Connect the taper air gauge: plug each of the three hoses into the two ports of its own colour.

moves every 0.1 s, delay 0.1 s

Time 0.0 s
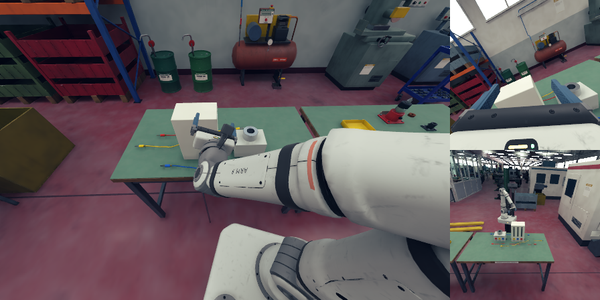C549 R490581351499507600594534499110e546515250

hold
R505501502499502501500
R514502505498506503493
R524503508497510506500
R532504510497513508496
R537505512496515509500
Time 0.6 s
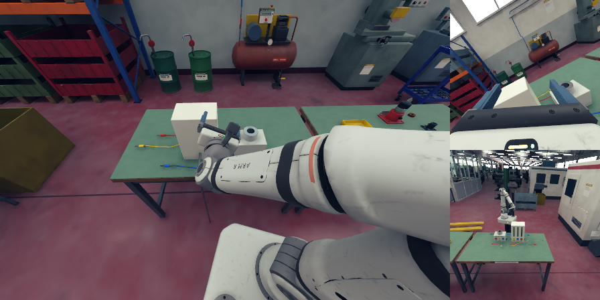C549 R499582354510511599590541486099e546515250

R539506513496516510495
R539506512496517510500
R539506510496517510495
R539506509496517510500
R539506507496516511496
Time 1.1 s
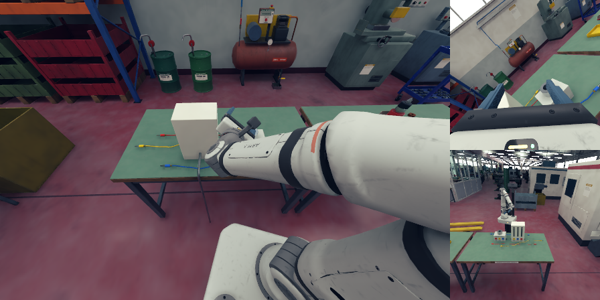C549 R519586360535522591574553459089e545515250

R538506506497516511500
R537506504497516511495
R536506502498517511500
R535507500498517511495
R534507499498516511500
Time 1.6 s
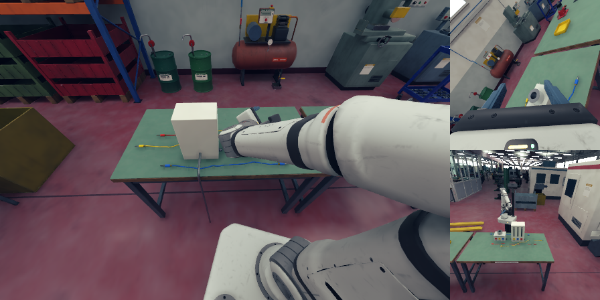C549 R538589361554535577547563438075e544515250

R533506499499516511495
R533506497500516511500
R532506497500516511496
R531506496500516512500
R530506495501516512495
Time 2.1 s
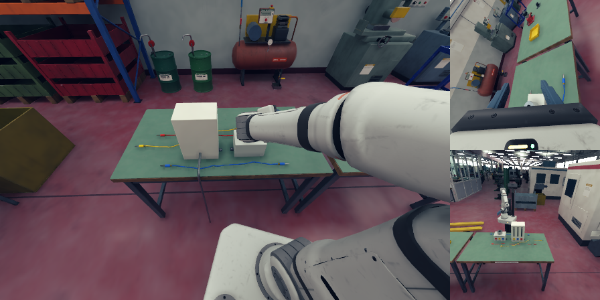C549 R554592360564548559514569429066e544515251

R528505494501516512500
R527505494502516512495
R526505494502516512500
R526505493503516511495
R525504493503515511500
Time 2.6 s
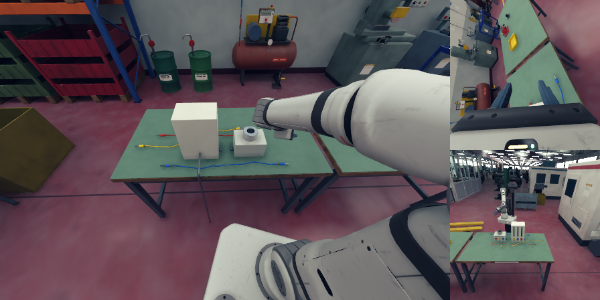C549 R568595357567561542479571433051e543515252

R525504492503515511496
R524503492504515511500
R523503493505516511495
R522502493505516511500
R521502493505515511496
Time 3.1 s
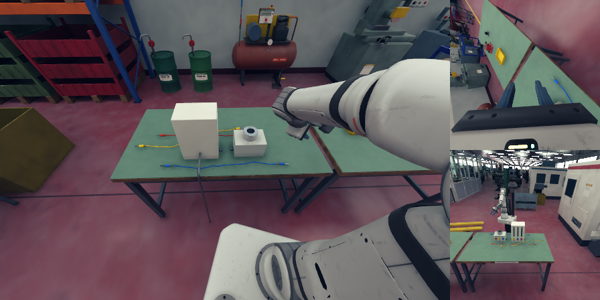C549 R581597353564571529448568448042e543515252

R520501493506515511500
R520501493506515511497
R520500494506516511500
R520499494507516510500
R520498494507515510500
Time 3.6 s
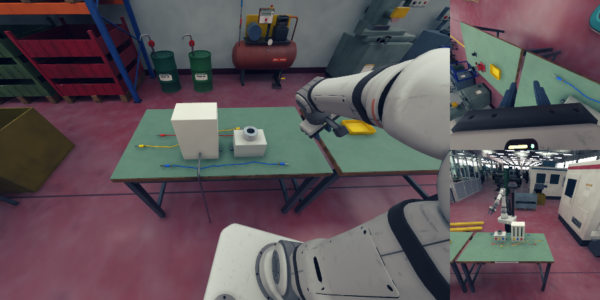C549 R591597350556580521424559473035e543515253

R520498494508515510497
R520497494508515509500
R520496494508515509500
R520495494509515509500
R520495495509515509500
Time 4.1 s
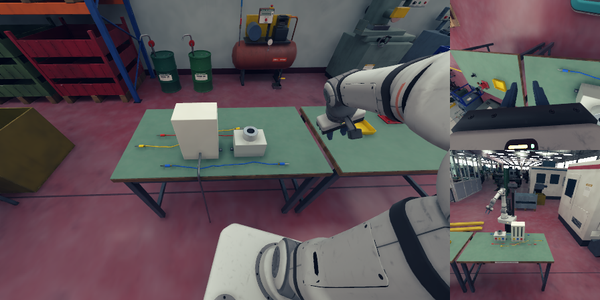C549 R601596347547586519412547503032e543515253

R520494495510515508500
R521493495510515508500
R522492494510515508500
R522491494510514508500
R522491494510514507500
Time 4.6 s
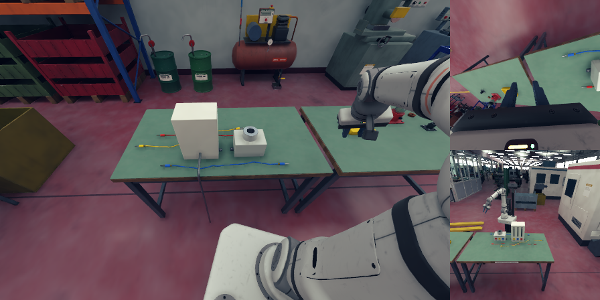C549 R612592344539589524411530534032e543515253

R523489493511515506500
R523489493511515506500
R523489493511515507500
R522489494511514506500
R521490494510513505500
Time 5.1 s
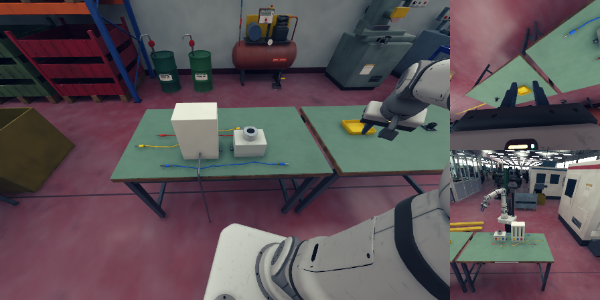C549 R624587341536588531421510561032e544515253

R518490495508510504500
R514492496506508504500
R509496497504506502500
R504498499
hold
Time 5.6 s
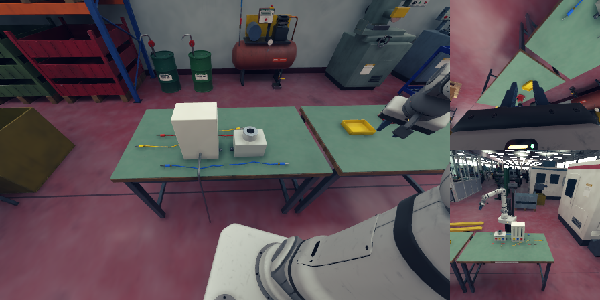C549 R630584339536587535430500571032e544515254

hold
hold
B497500503
B490500512
B480500526
B470499542
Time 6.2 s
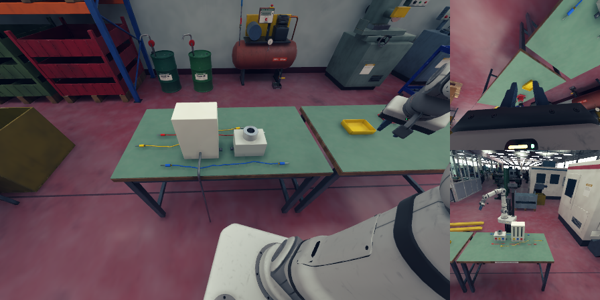C549 R630584339536587535429501571032e544515252

R499499499 B461499556
B453498569
R499500500 B448497580
B446497588
R499500500 B446496592
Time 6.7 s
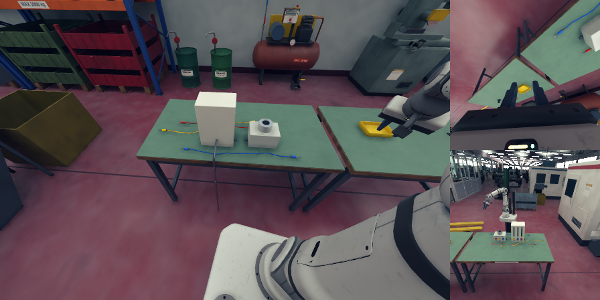C549 R630583340536587535429500571032e543515252

B448495593
B453495588
R500500501 B460495579
B467493564
R502500499 B476492544
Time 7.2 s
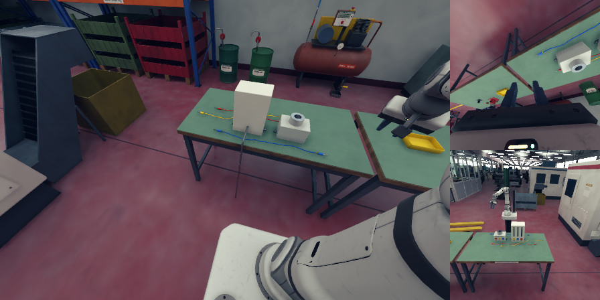C549 R630583340536587535429501571032e544515252

R502500500 B488492526
hold
R503501500
hold
hold
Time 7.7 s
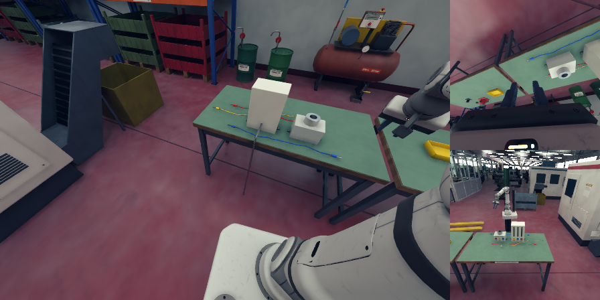C549 R630584339536587535429500571032e544515254

hold
hold
B501500503
B505500511
B510500524
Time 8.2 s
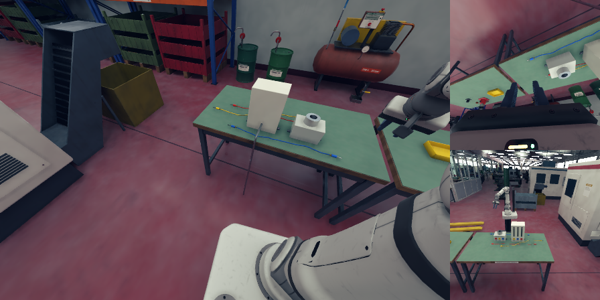C549 R630583339536586535429500571032e545515255

B515500540
R499500502 B520501558
B526502575
B531503591
R499501502 B534504604
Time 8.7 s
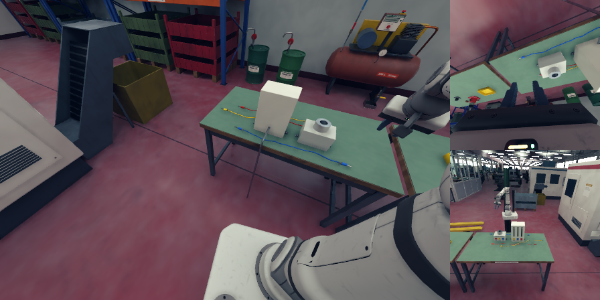C549 R630583340536586535429500571032e544515256

B537505615
R499500500 B539507622
R498500502500499500500 B540508623
B538507622
B540512615
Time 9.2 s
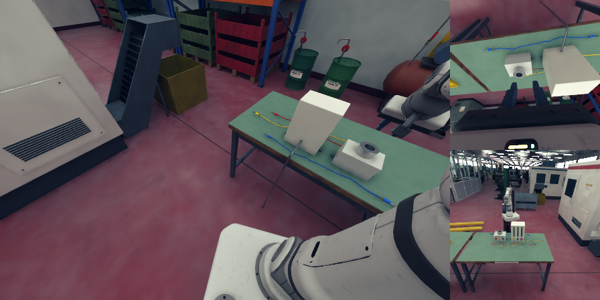C549 R629584340535587535429500570032e544515256

B538513599
B530506579
R506498490 B529510563
R498500502 B525514541
R497501504 B518510532
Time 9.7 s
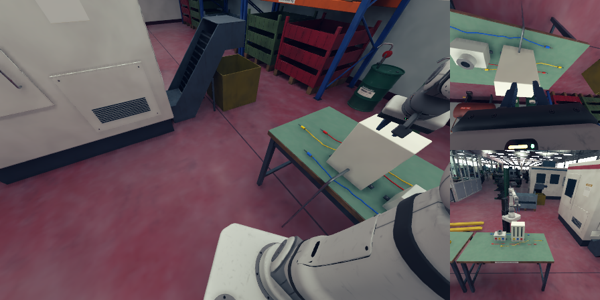C549 R629583340535587535429500570032e545515254

R505498492501501500500 B512512521
R501499498 B507514505
B503514501
B505514504
B511514510
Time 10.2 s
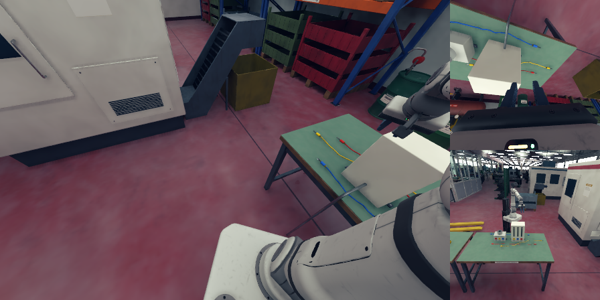C549 R630583339536586535429500571032e544515254

B517514514
B523513516
B530513520
B536513526
B541512531
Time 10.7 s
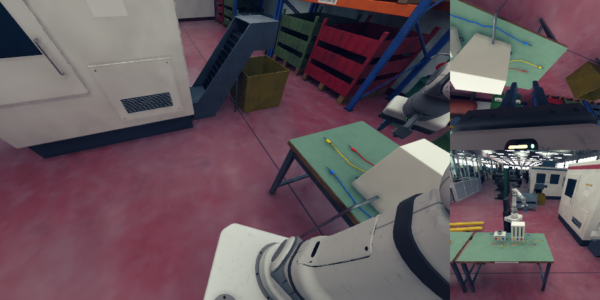C549 R630583339536586536429500571032e545515256

B546512537
R499500501 B550512542
B553512546
B555512551
B557513554
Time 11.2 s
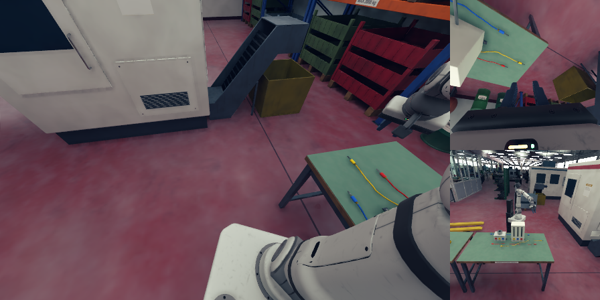C549 R630583340536586536429500571032e544515257

B557512556
R500500500 B557513556
B557514555
B555514554
B552514552
